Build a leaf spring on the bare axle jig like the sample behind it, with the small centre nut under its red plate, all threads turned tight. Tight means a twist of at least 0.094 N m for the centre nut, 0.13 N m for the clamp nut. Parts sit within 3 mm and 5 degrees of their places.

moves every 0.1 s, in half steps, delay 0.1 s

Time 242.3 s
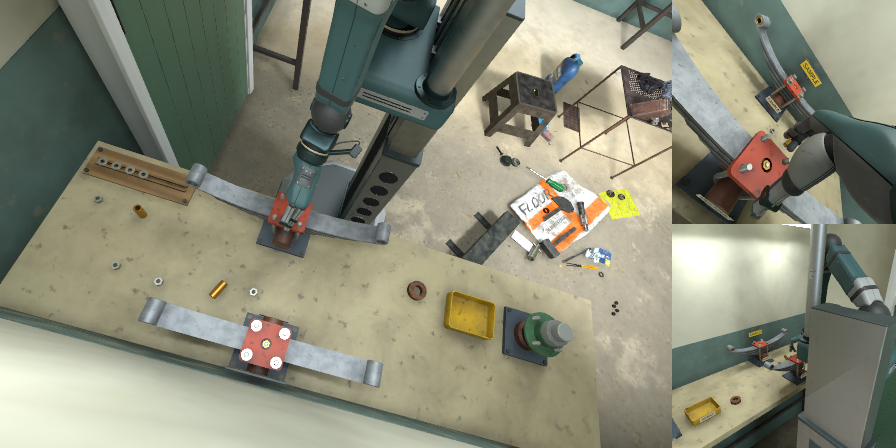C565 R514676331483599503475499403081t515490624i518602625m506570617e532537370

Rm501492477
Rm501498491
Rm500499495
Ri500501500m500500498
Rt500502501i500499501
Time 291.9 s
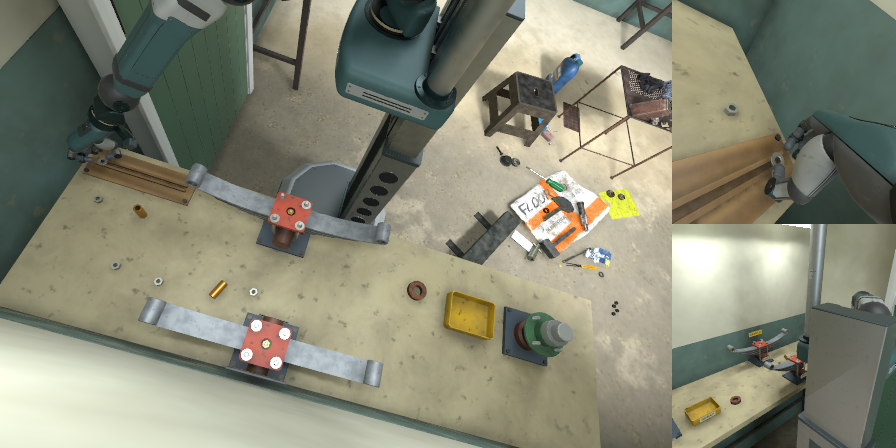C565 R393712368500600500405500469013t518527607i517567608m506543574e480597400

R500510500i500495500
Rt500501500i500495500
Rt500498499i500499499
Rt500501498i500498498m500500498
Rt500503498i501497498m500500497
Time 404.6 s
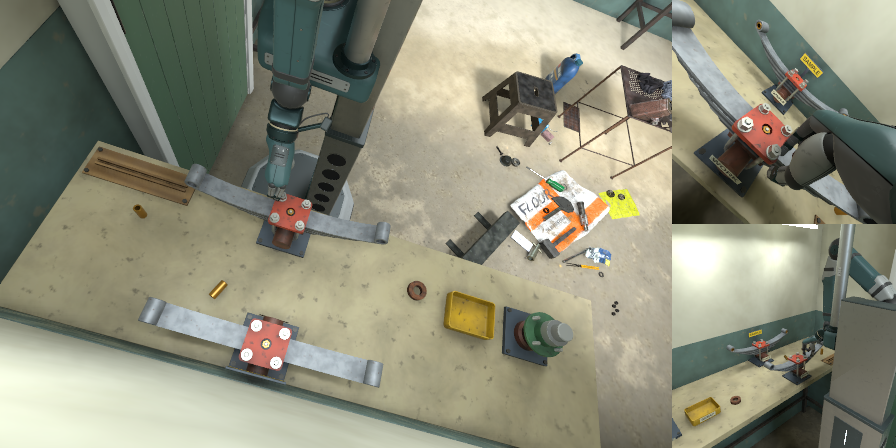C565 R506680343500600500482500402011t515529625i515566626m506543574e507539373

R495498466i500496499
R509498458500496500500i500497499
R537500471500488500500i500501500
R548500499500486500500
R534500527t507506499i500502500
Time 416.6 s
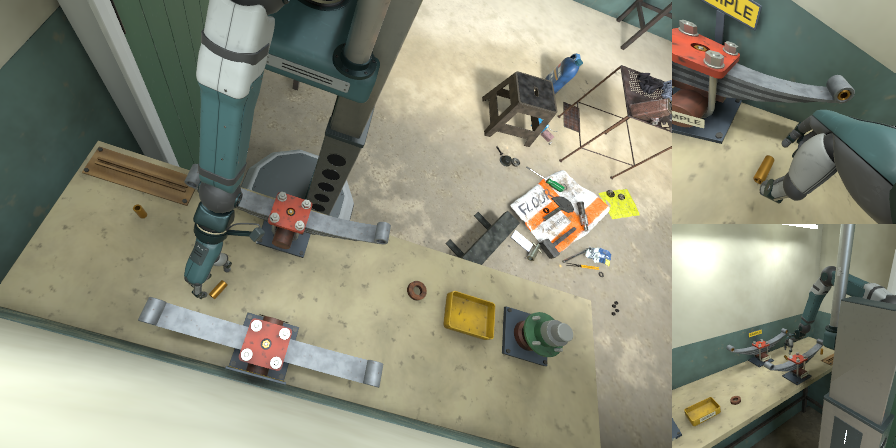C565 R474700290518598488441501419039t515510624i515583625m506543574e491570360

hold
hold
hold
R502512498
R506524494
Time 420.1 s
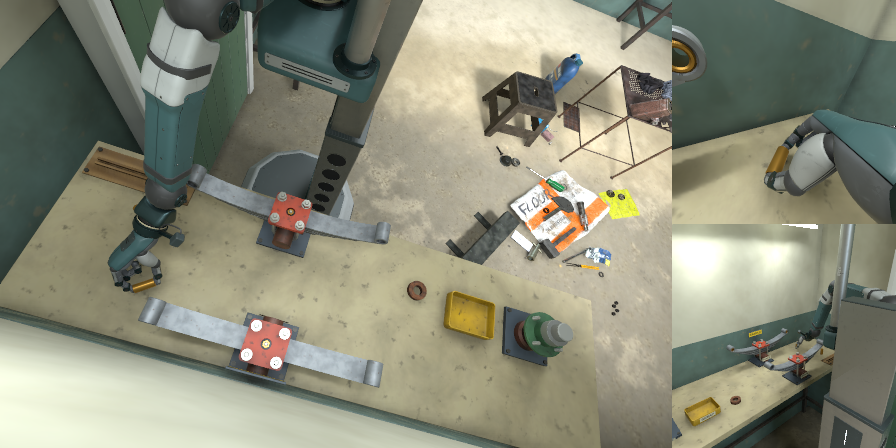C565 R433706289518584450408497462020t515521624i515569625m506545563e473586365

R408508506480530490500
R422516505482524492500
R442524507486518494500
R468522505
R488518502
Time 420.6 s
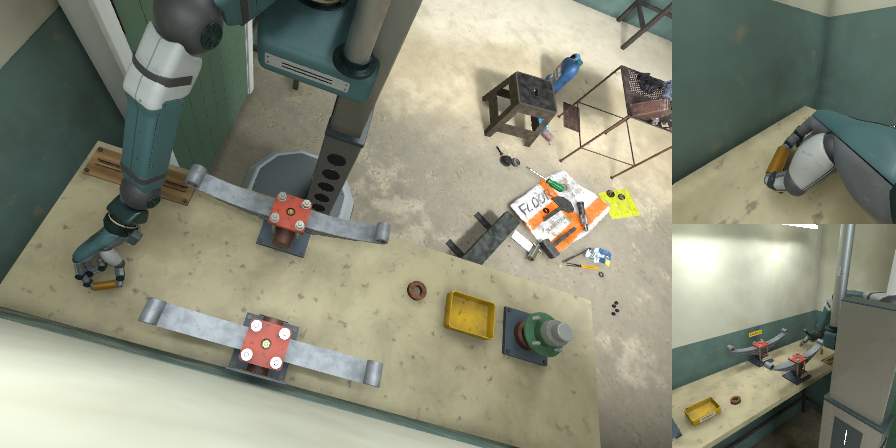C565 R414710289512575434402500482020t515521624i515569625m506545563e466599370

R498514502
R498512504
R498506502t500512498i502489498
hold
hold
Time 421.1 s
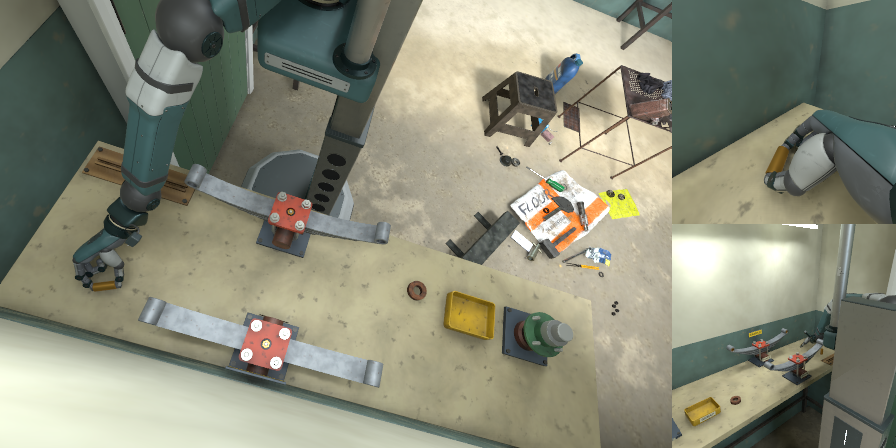C565 R413712289512575434402500483020t515521624i515569625m506545563e466603370

Rt500506499i500494499
Rt501500500i499500500
Rt500498500i500502500
Rt500496500i500504500
Rt500490500i500511500m500499503
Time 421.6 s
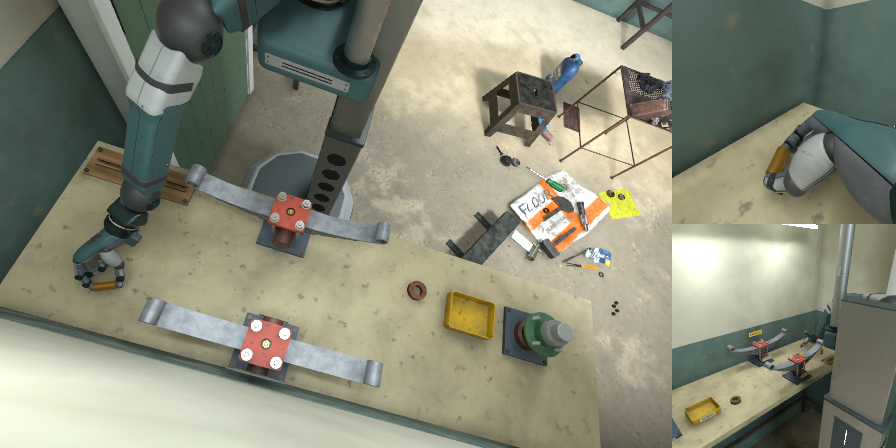C565 R413713289512575434402500483024t515519624i515571625m506545563e466603370

Rt500489500i500512500m500500506
Rt500493500i500507500m500499507
Rt500498500m500500506
Rt500501500m500500505
Rt500502500
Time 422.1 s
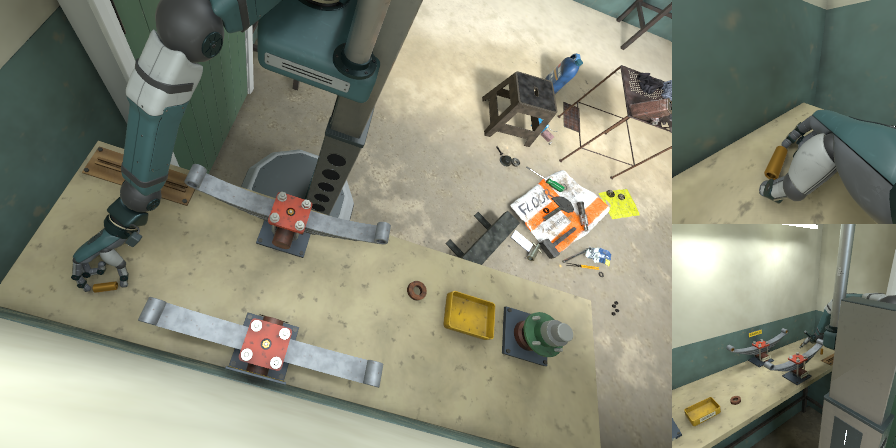C565 R413713289512575434402500482038t515510624i515582625m506544571e466603370

Rm500500502
hold
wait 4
R500490500
R500474500
R502456500502496504500t500511500i500489500
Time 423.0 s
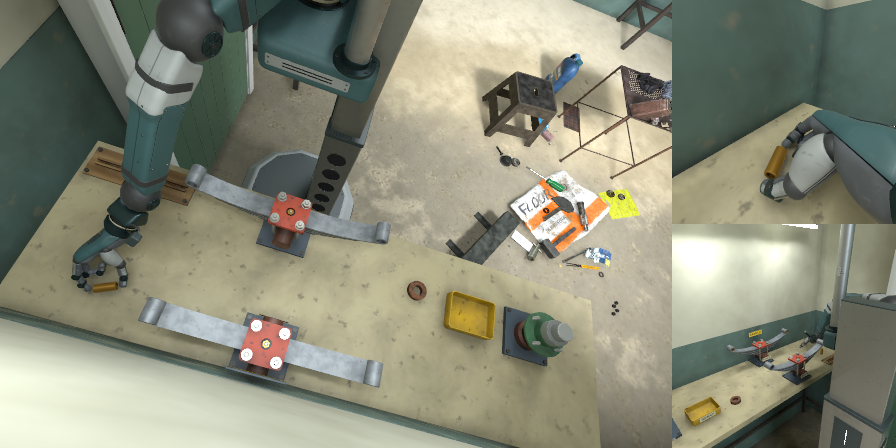C565 R413712289512575434402500482037t515511624i515582625m506544574e466602370

R504444500508490512500t500504500i500496500
R506444498514482518500t500503500i500497500
R508452498518478522500t500503500i500496500
R508464498518476524500
R508474496518476526500t500504500i500496500
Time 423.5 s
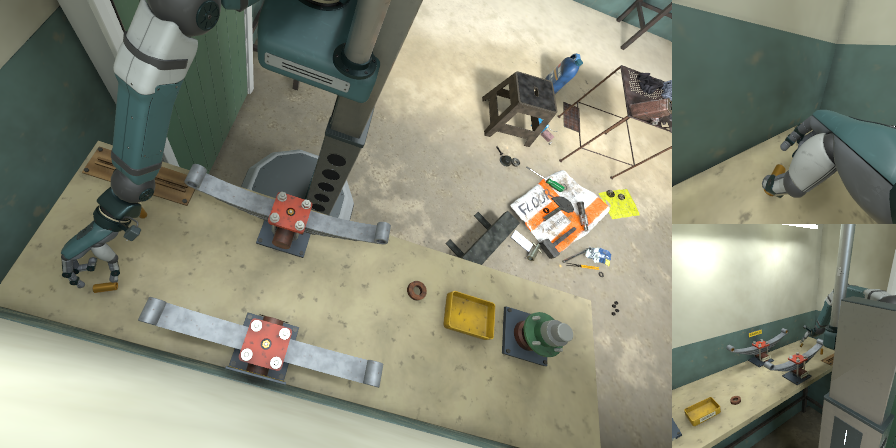C565 R414700289510581442405491471027t515517624i515575625m506544574e466589370

R510482496518474526500t500502500
R510490496518474526500t500507499i501493499m500500499
R510494498518474526500t500502500i500498500m500500501
R510498498518474526500t500506499i500494499m500500499
R510500498518476526500t500498500i500503500m500500501
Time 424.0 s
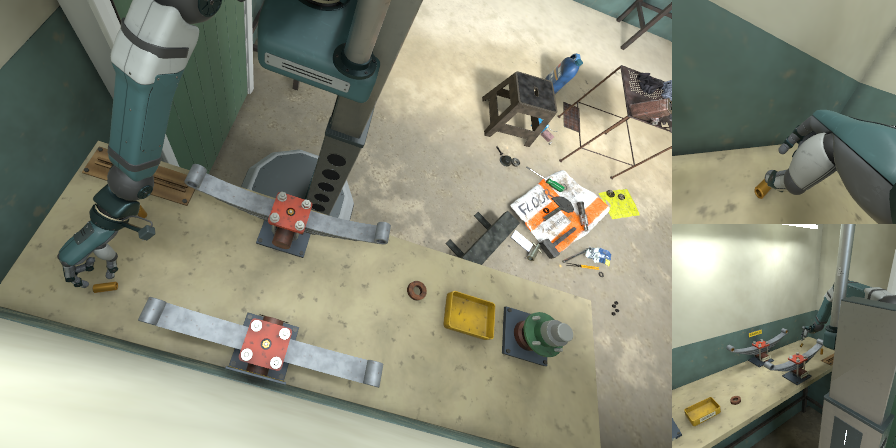C565 R415696289501591458418477448017t515524624i516568625m506543573e467584369

R510500498518476526500
R510498498518474526500i500504501
R510500498518474526500
R510502498518474526500
R510502500516476526500
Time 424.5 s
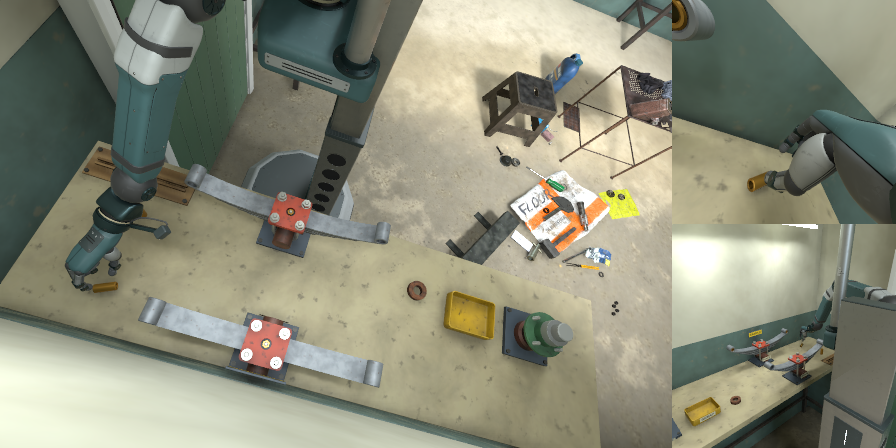C565 R417696289487595472438470427020t515522624i516572625m506543574e469583368

R510502500516476526500
R510504500516476526500
R510506498518474528500
R512508500518474528500
R512510500516476526500
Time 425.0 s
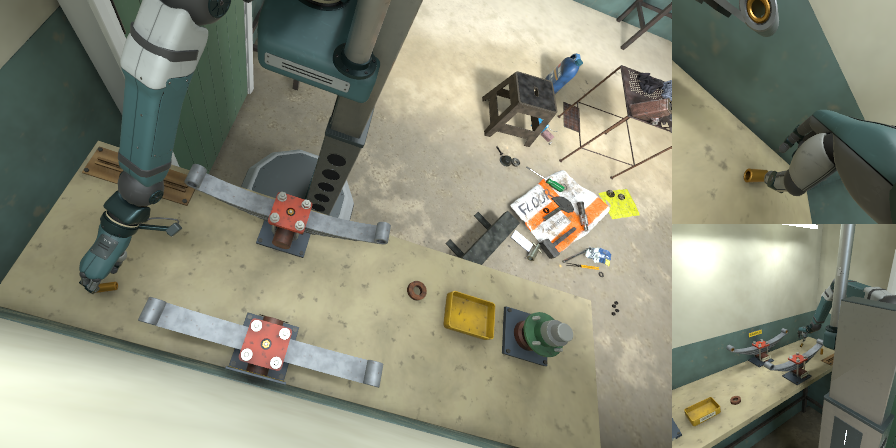C565 R419697289469593482464471411021t515522624i516572626m506543574e471583367

R512512500516476526500
R510512500516476526500
R510514502516474528500
R510516502516474528500
R510516502516476528500
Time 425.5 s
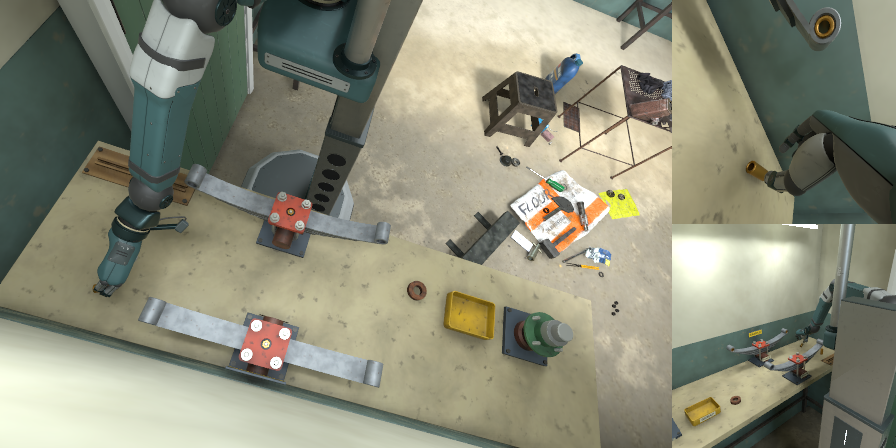C565 R421700289451586487491480402021t515522624i516572626m506543574e472585366

R510518500516476528500
R510520502516476528500
R510518502514478524500
R508512502512482520500
R504508502508488514500
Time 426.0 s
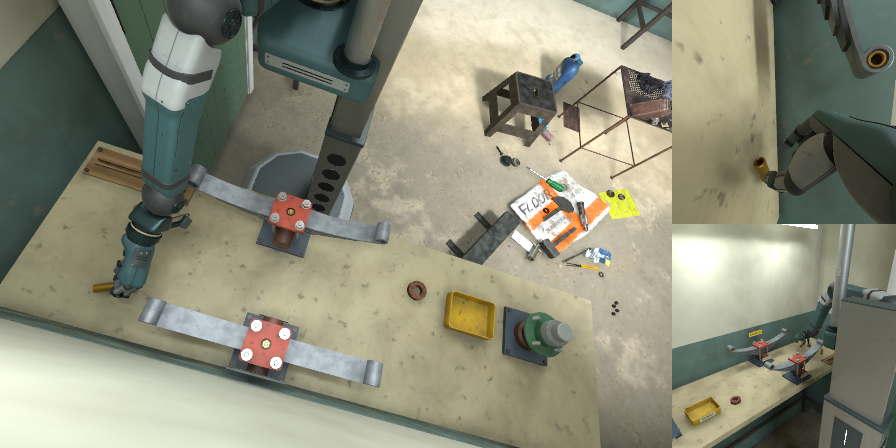C565 R423704290434574486516495401021t515522624i516572626m506543574e474589364

hold
hold
hold
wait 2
R492510498500500502500
R484518496498500504500
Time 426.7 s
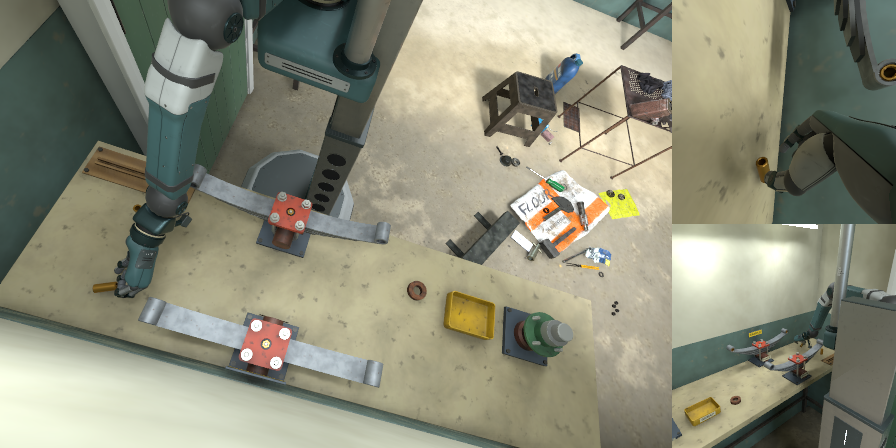C565 R423705290430570485521500402021t515522624i516572626m506543574e474590364

R480524496
R480522496498502502500
R482518496
R484514496t500504501i500494500
R486514496
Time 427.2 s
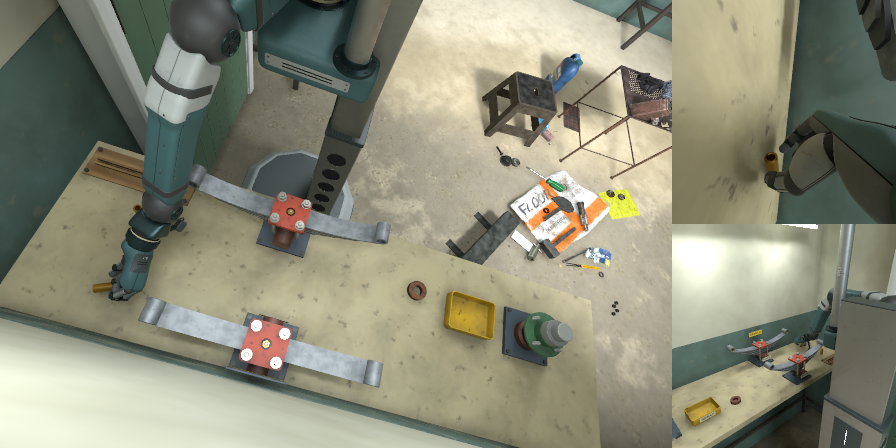C565 R418710289429568485520500402021t515522624i516572626m506543574e473597365

R488512496500500500500t500505500i500494500
R492508498t500506500i500494500
R498502500500500500500t500506500i500494500
Ri500494500
Rt500501499i500498499
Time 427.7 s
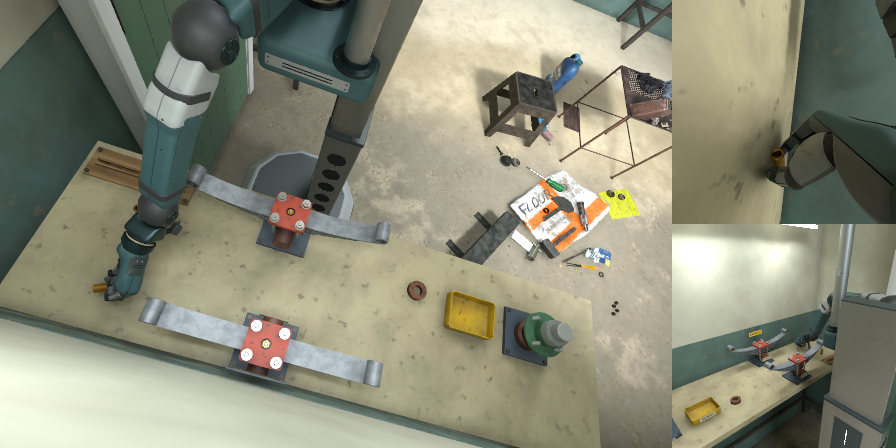C565 R416713288428568486519500402009t515529625i516563626m506543574e472601365

R500498500t500507497i501492497m500500499
Rt501515495i502486495m500500497
Rt501514496
Rt501508498i501492498m500500497
R500496500i501493498m500500497
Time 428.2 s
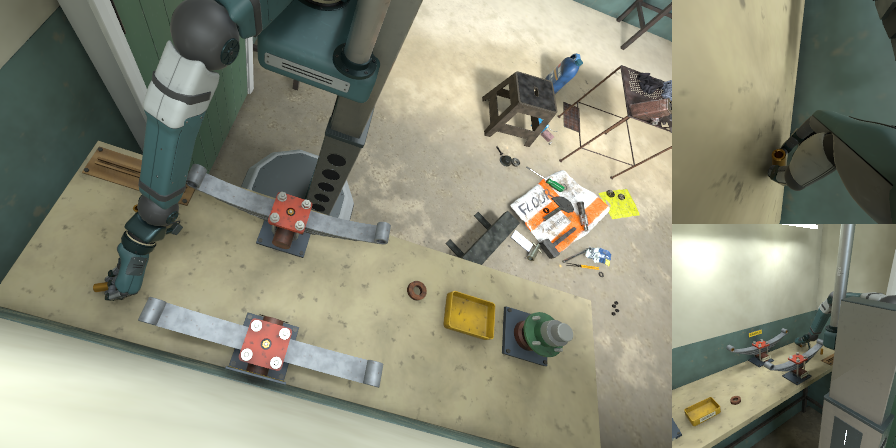C565 R416713288428568486519500402006t515531624i516560625m506544572e472601365

R500490500m500500497
R500472500m500500497
R500450500
R498442500496506492500t500508498m500500497
R498450500488518478500t500510498i501490497m500500497
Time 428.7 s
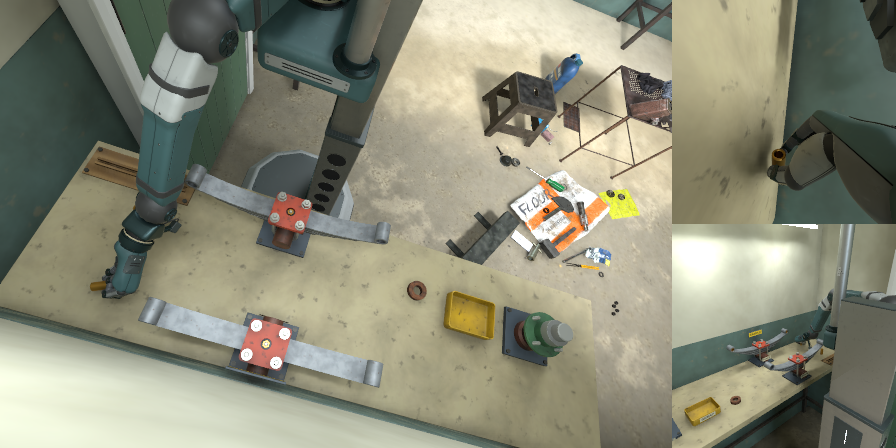C565 R416707288428568486519500402007t516531624i515561625m507544568e472596365

R496462500481526468500t500512497i502488496m500500497
R494472498477530466500t501514496i502487495m500500497
R494480500477530464500t501515495i502485495m500501498
R494482500477530464500t502517494i503484494
R494482500477530464500t502518494i503483494
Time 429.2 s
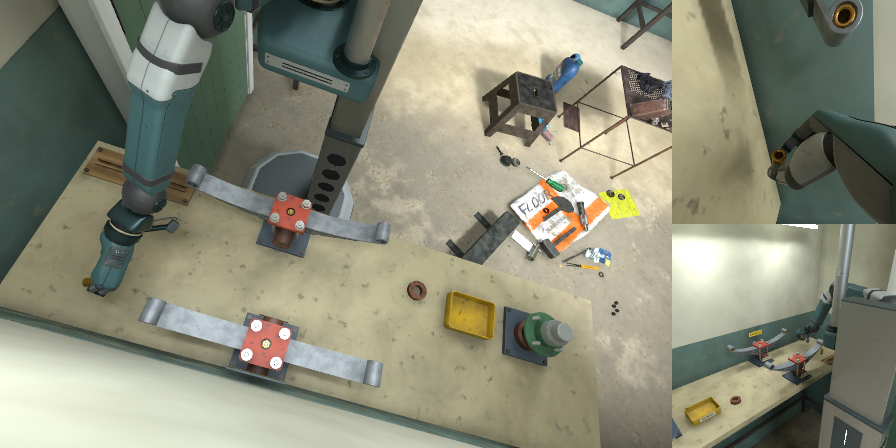C565 R416699288445582487496482402006t515531624i516560625m507544563e471587366

R494484500477530466500
R492486500477530466500t501517495
R492490502477530464500
R494492504477532464500
R494494504477530466500
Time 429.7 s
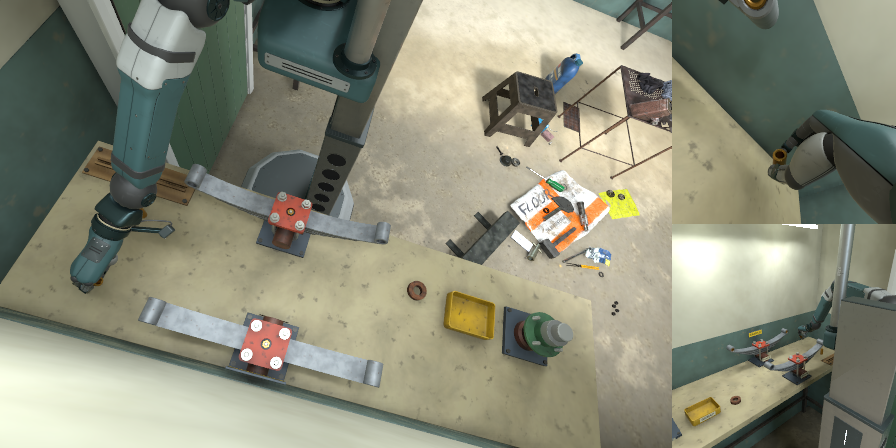C565 R415695287469593481462470413006t515532624i516560625m507545563e470584368

R492498504477530466500
R492500504475532466500
R494504504475532466500
R494506504475530466500
R494510506477530466500t502517495i503484494
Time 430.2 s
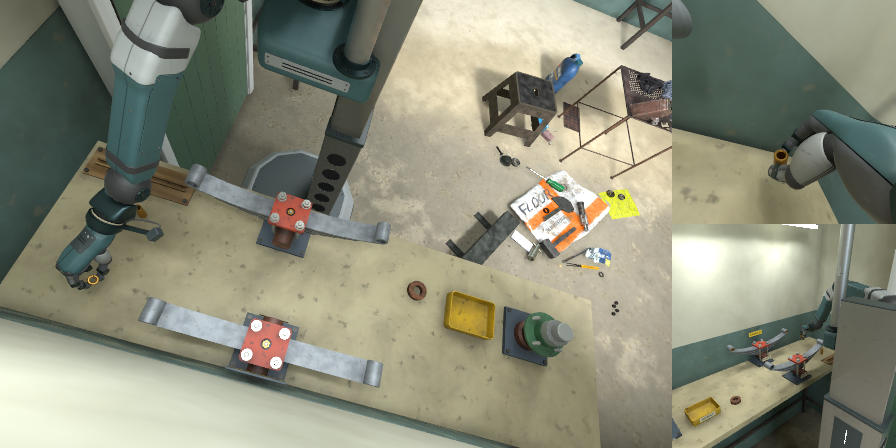C565 R414695287491594467431470434004t515533624i516558625m507545563e468584369

R494514506475532466500i501491496
R494516506475532466500t500497502i499504503m499499511
R494518506475532466500t500498502i499504503
R494520506475530466500t500500502i500501502
R496522506475530468500t500503501i500497501m500500503
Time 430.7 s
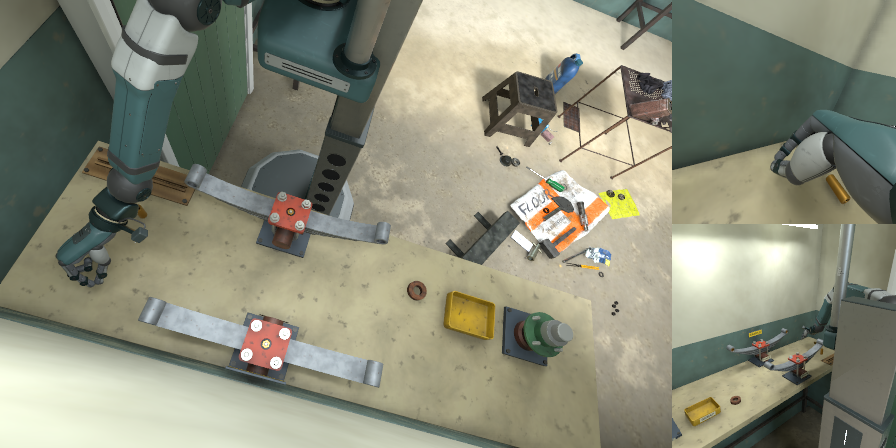C565 R413698288506585448409483462000t515539624i516554625m506543572e466588369

R498516506484520478500t500504500i500496500
R498504502494510490500t500506498i501494498m501500500
Rt501513495i502486495m500500497
R498500500500500500500t500506498i501494498
R500500502t501504499i501496499m500500497
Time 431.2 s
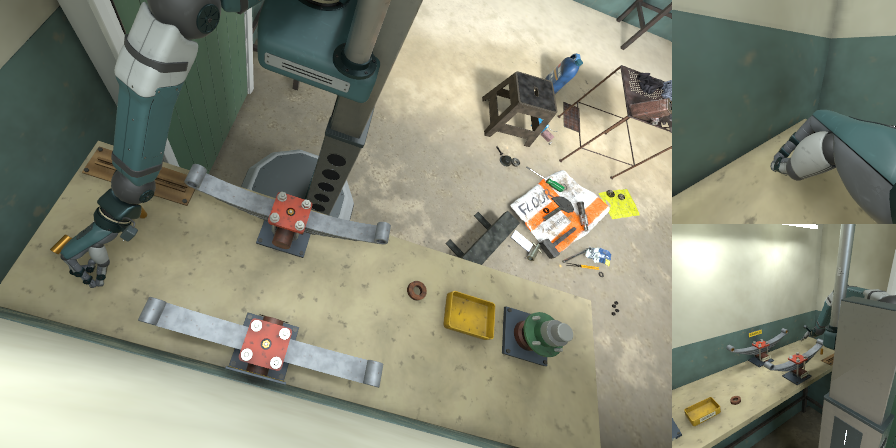C565 R413701288511577437403495478000t515541624i517552625m506544573e466592370

Rt501503499m500500497
Ri501496499m500500497
R500500500m500500497
Rm500500499
hold
R498498502502498502500t500501499i500500499
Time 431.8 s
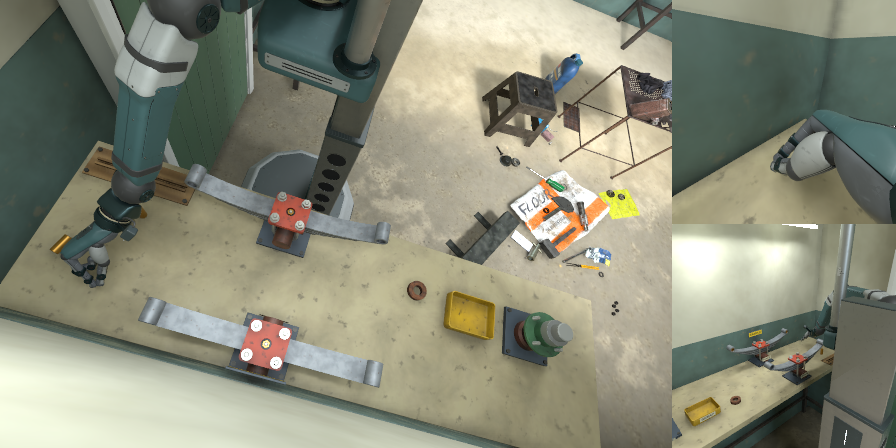C565 R413701288510577437403495478000t515540624i517552626m506544568e466592370

R492498506508494506500t500488501i499513502m500500503
R482498514516490512500t500474500i498525502m500500505
R472496520522484518500t500472500i498532500m500500505
R466496523528480521500i499520498
R464496525530478521500i500512497
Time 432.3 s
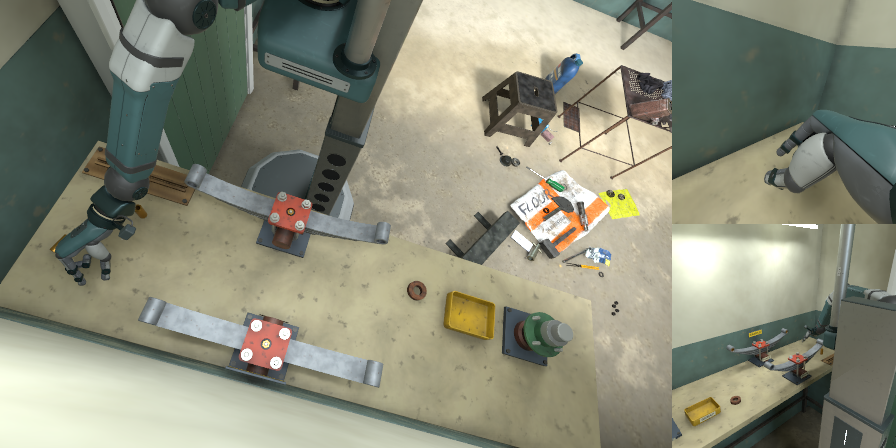C565 R410701291508583446405490471024t515518625i515572629m506543573e464591371

R466496525530476521500
R464496527530476521500t500499500
R464498527530474519500t500501500
R466498525530474519500t500501500
R466498525530474517500
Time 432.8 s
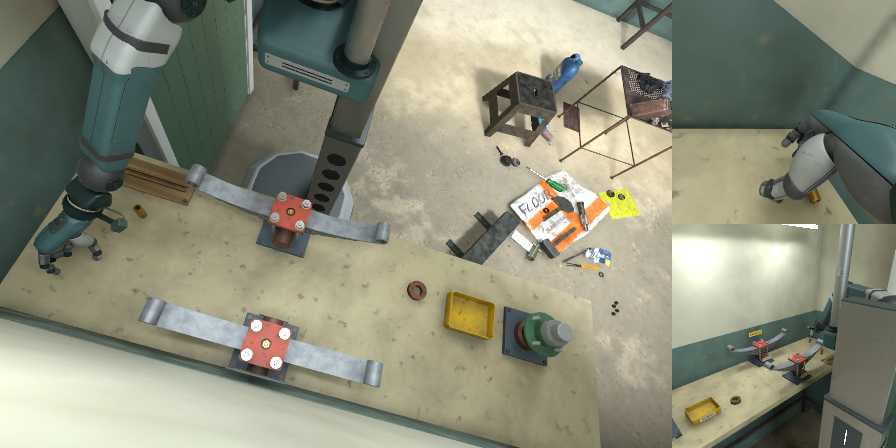C565 R400701298500596471416484447039t515510625i515584626m506544574e461589374

R466500527530472517500
R464500527530472517500
R464500527528472515500
R466500525528472515500
R468500525528470515500
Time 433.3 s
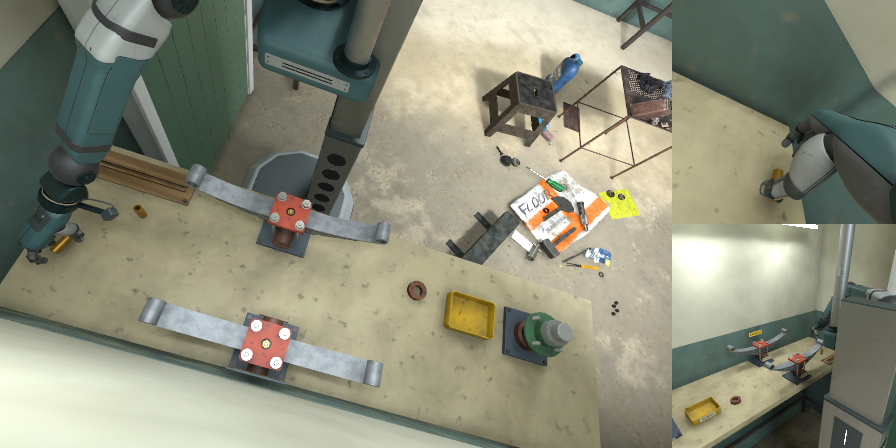C565 R391701306489599496434490425039t515510625i515584626m506544574e458590377

R470500523524474514500
R476500518518480510500
R486498512512488504500
hold
hold
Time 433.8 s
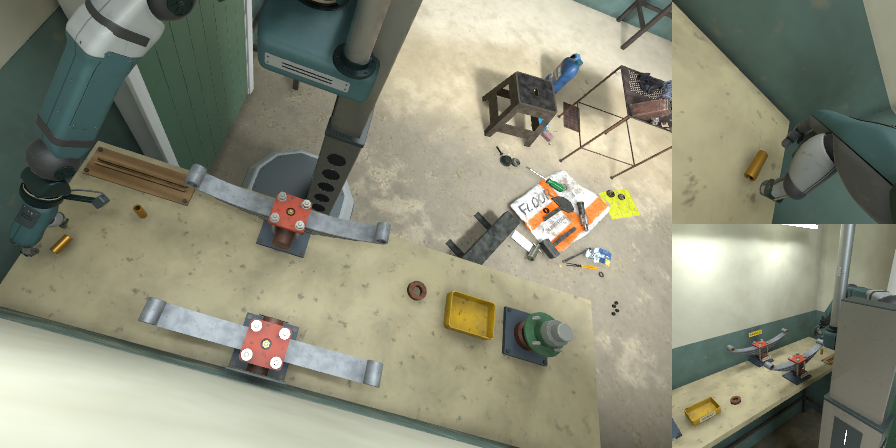C565 R384701311479597512452500413039t515510625i515584626m506544574e456593379

R500500500
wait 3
R504514500
R506526498
R506534498
R504532498
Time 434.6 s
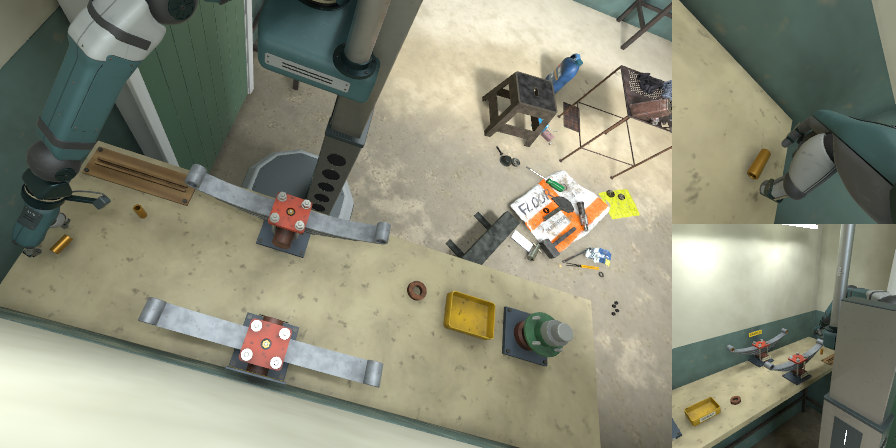C565 R385704311479597512452501412039t515510625i515584626m506544574e456595378

R504530500
R502524500t500504500i500497500
R500522502500500502500
R500518500t500504500i500497500
R500512500t500504500i500495500
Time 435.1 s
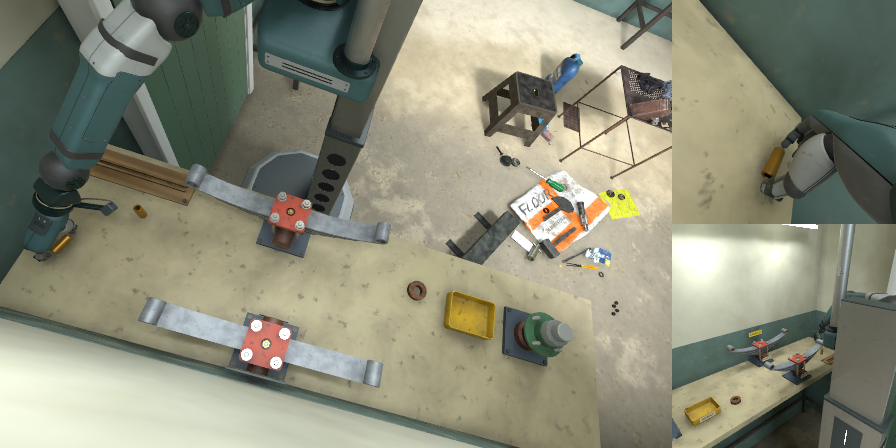C565 R385711311479597512452500412035t515513625i515581626m506544574e457603379

hold
R500500502500500500500t500504500i500495500
Rt500504500i500494500
Rt500504500i500493500
Rt500504500i500493500
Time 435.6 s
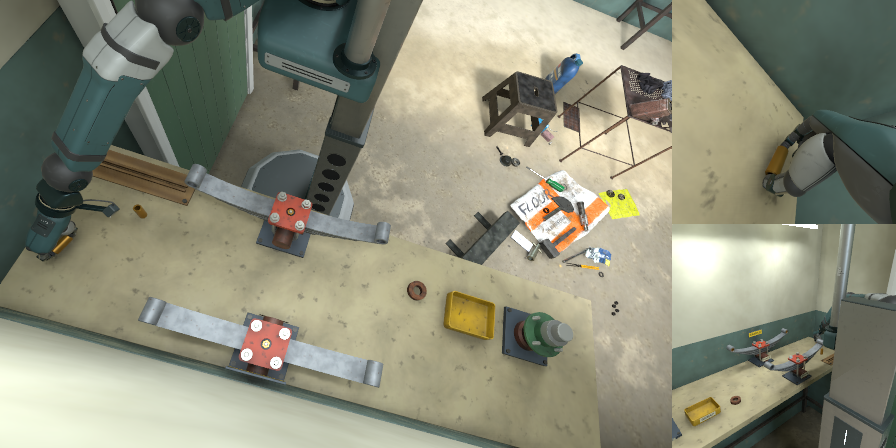C565 R385712311478597512452500412026t515518625i515575626m506544574e457604379

Rt500504500i500493500
Ri500495499
Rt500508498i501490497m500500498
R500494500t501513497i502486496m500500497
R500486500t501514497m500500497
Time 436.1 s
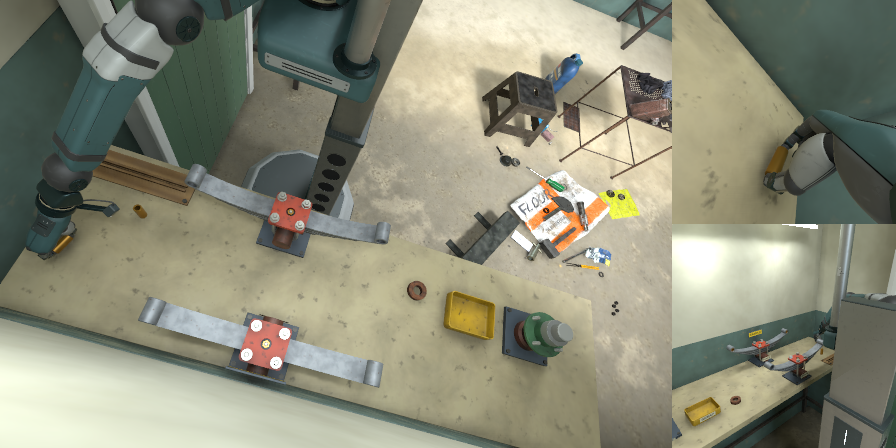C565 R385712311478597512452500412021t515520624i515569625m506544573e457604379

R504470496496504498500m500500497
R508460494492510496500t501512498m500500497
R518470486484518492500m500500497
R528488480476528486500
R532500477472532483500m500500497
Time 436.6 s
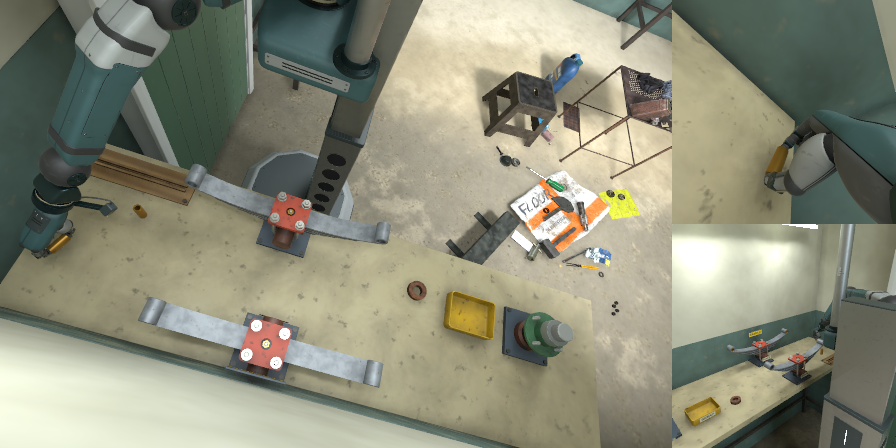C565 R388706309483598506444495417021t515521624i516569625m506544568e457596378

R532500477470532483500
R532500477470532483500m500500497
R534500475470530483500
R534502475470530481500
R534502477470530481500m500501498
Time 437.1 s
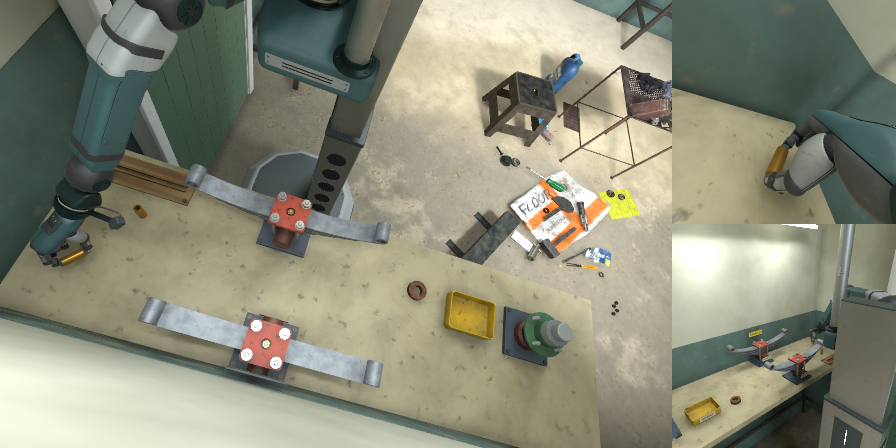C565 R397706302497598482422486439021t515521624i516569625m506544564e459594375

R534502477470528481500
R534502477468528479500
R534504477468528479500
R534504477470526477500
R534504475470524477500
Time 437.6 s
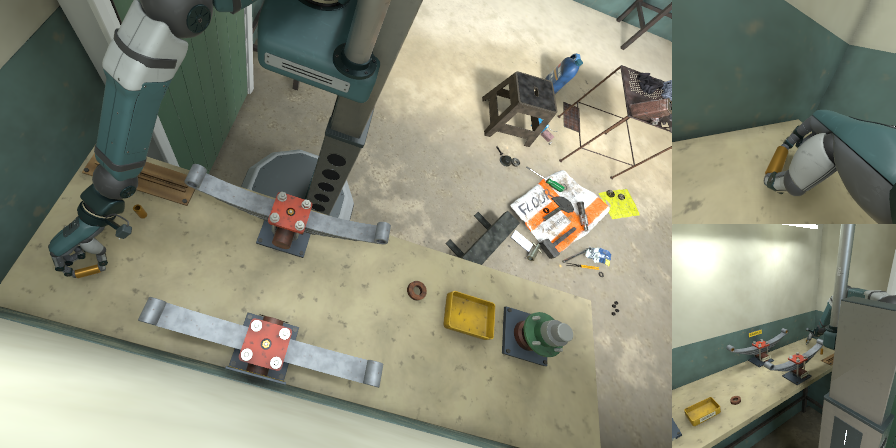C565 R406707295507589454407489465021t515521624i516569625m506545562e462594373

R534506477470524477500
R530516481474520480500
R522522486480514486500
R510522494
R502516498496502498500
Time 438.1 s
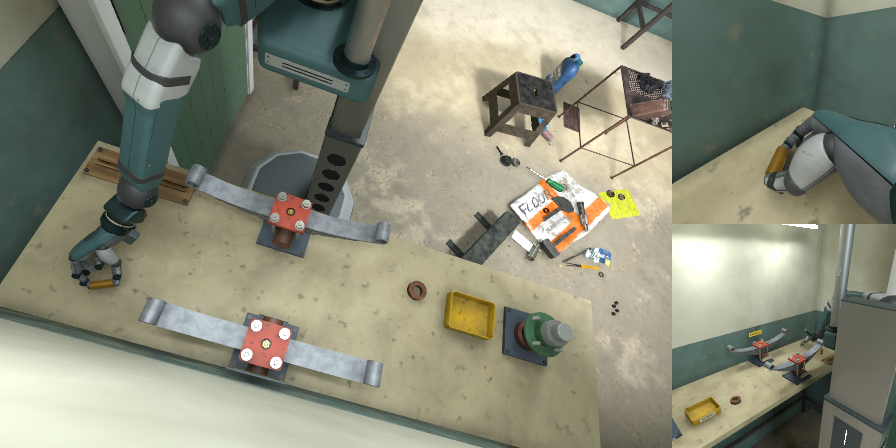C565 R413710289511575434402500482021t515521624i516569625m506545562e466599370

R500514500
R500512502
R500508502
R500502500
hold
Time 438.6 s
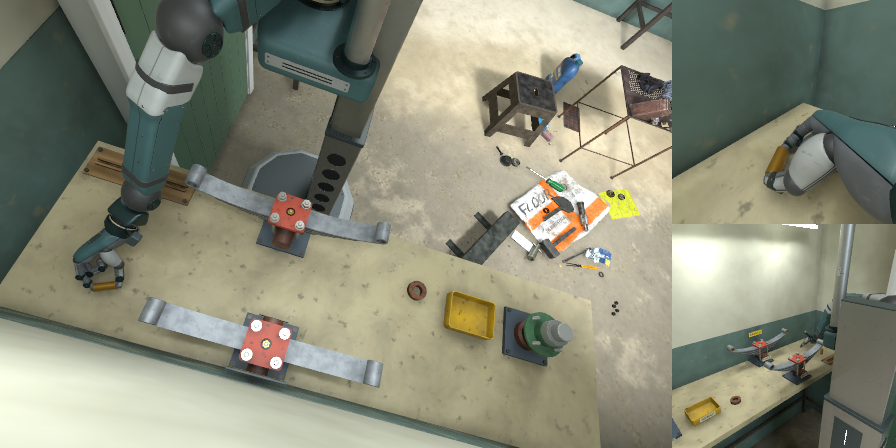C565 R413713289511574434401500483021t516521624i516569625m506545562e466603370

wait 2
Rt500506499i500494499
Rt500499500i500499500
Rt500498500i500502500
Rt500496500i500504500
Rt499490500i500512500m500499503
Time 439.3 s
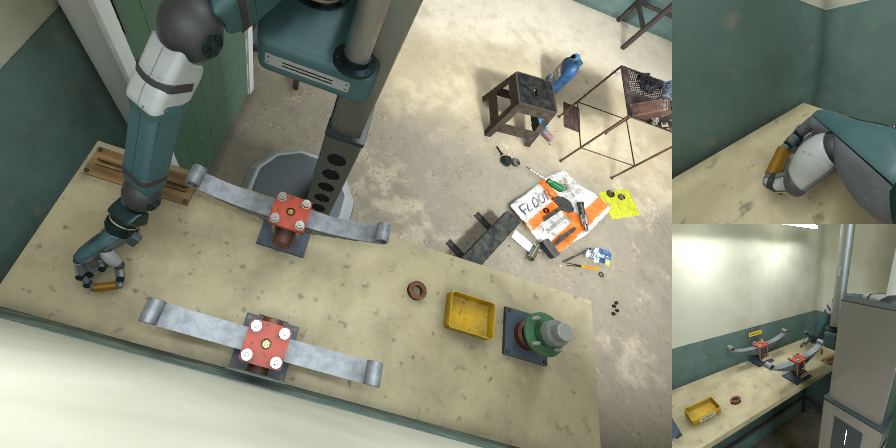C565 R413713289511574434402500483024t516519624i515570625m506545562e466603370

Rt499489500i500513500m500499507
Rt499490500i500510500m500498507
Ri500503500m500500506
Ri500499500m500500505
hold
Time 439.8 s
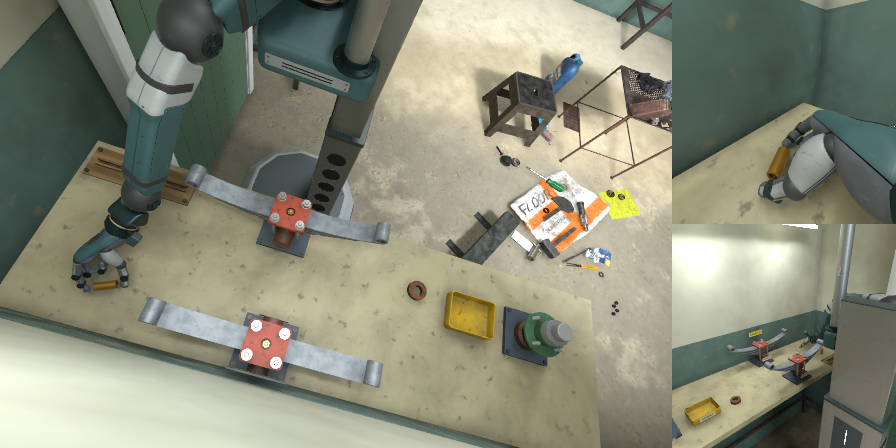C565 R413713289511574434401500483041t516507624i515584625m506543570e466603370

Rt499500500m500500502
Rt498501500
Rt498502500
Rm500500501
Rt498503499
hold
R500492502t499503500
R500476502t499503500
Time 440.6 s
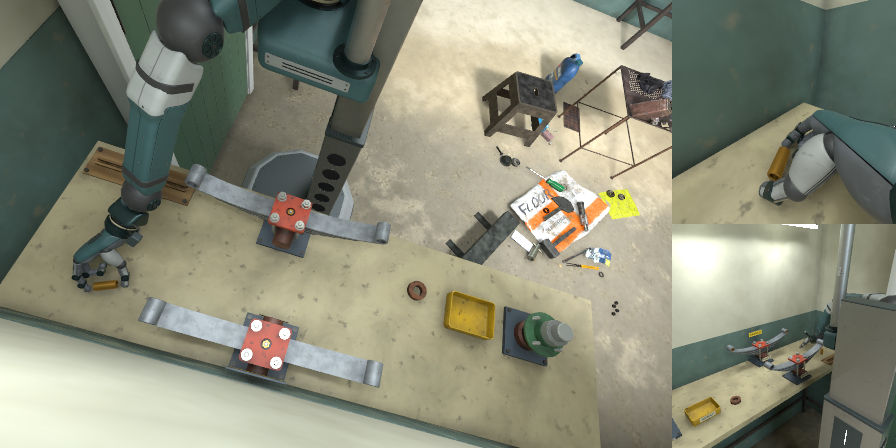C565 R413713289511574434401500483039t515508624i515582625m506543574e466603370

R500458500504494506500t500512500i500489500
R504450498512486514500t501512500
R506452498518478524500t501503500i500497500m500500499
R510464496523472530500t501501500i500497500m500501500
R512474496525468532500t500502500
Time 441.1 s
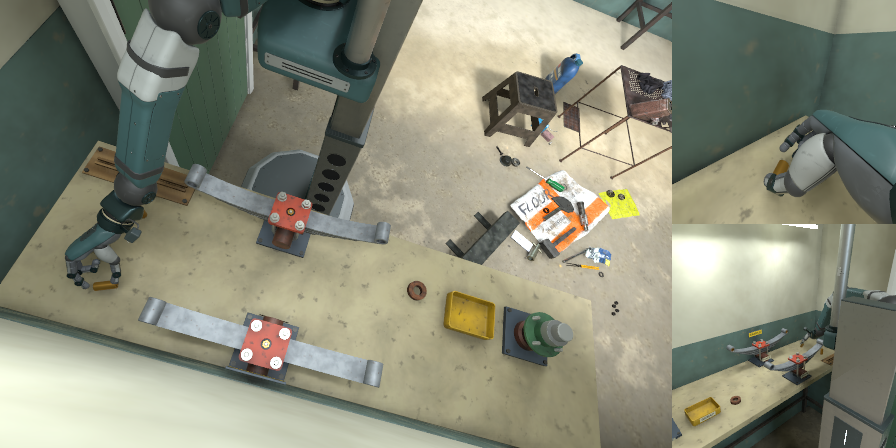C565 R413703289510580440404492474024t515519624i515574625m506543574e466593370

R512476496525468534500
R512478496525468534500t500501500i500498499
R512482498525468534500t500506500i500493499m500500499
R512484498525468534500t500501500i500498500m500499500
R512488498523468534500t500506499i500494499m500500498
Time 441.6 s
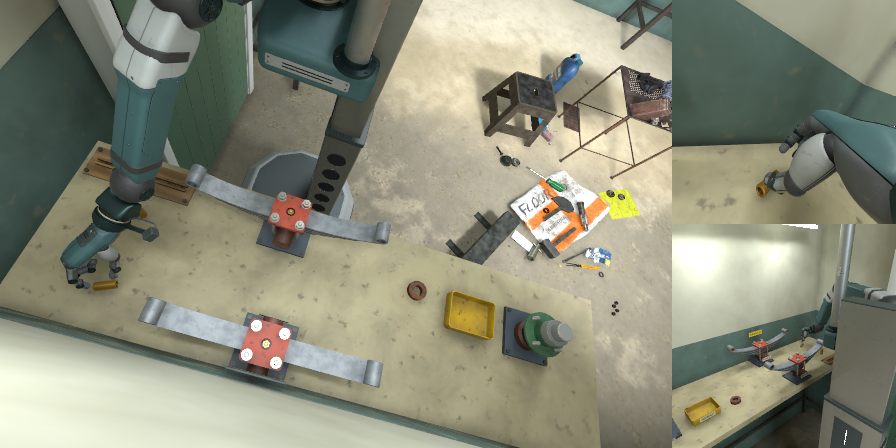C565 R416698289498592461421475444020t515522624i515570625m506544574e468586369

R514492496523468534500t500499500i500503500m500500501
R514496498525468534500i500504501
R514498498525468534500
R514502498523468534500
R514506498523468534500
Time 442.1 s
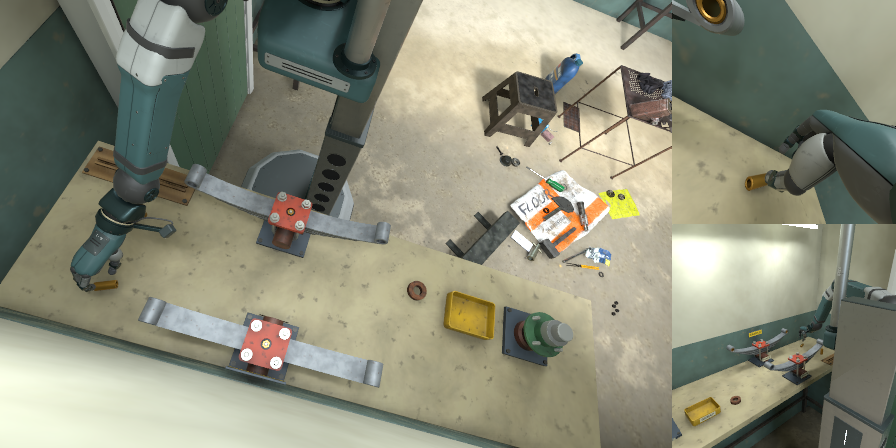C565 R418696289479595478450470419019t515523624i515571626m506544574e470583368

R514510500523468534500
R514512500521468534500
R514516500521468534500
R514520500523468534500
R512524502523468536500
